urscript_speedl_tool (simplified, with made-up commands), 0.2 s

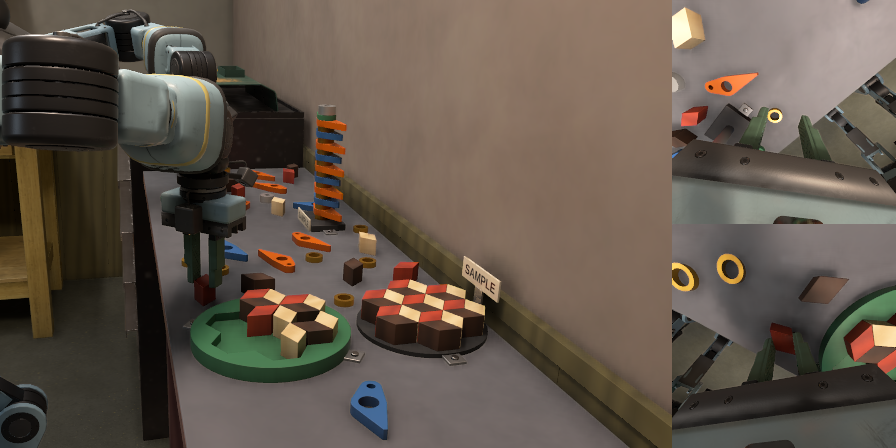R -172 364 891, 1 100 0, 91 0 -42, 26. L -264 315 1280, 0 100 1, -68 1 -73, 43. Base. Camera 401, 1 30 95, 100 -5 0

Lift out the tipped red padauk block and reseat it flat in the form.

right: speedl(in_tool([0.000, 0.000, -0.022, 0.00, 0.00, 0.00]), a=5)
right: rq_move(202)
left: speedl(in_tool([0.000, 0.000, 0.000, 0.00, 0.00, 0.00]), a=5)
left: rq_move(155)
set_base([0.000, 0.000, 0.00])
